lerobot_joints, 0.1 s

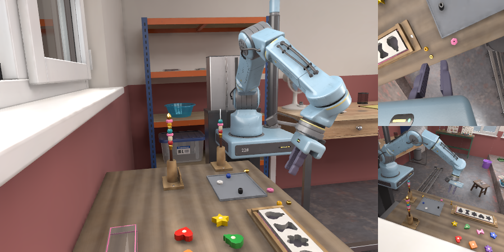R joints 17 53 29 79 -75 83 -73, 653 -92 88, -10 -41 -91, -98 21 1, 24. Torso joints 497. Camera 1278 -432 330, -97 13 -19, 14 99 -4
{"j1.pos": 17.0, "j2.pos": 53.5, "j3.pos": 28.5, "j4.pos": 79.1, "j5.pos": -74.6, "j6.pos": 82.6, "j7.pos": -72.8, "grip.pos": 33, "t1.pos": 496.7}

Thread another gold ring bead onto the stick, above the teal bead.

{"j1.pos": 15.8, "j2.pos": 58.0, "j3.pos": 27.3, "j4.pos": 74.6, "j5.pos": -75.5, "j6.pos": 81.2, "j7.pos": -73.7, "grip.pos": 33, "t1.pos": 496.8}
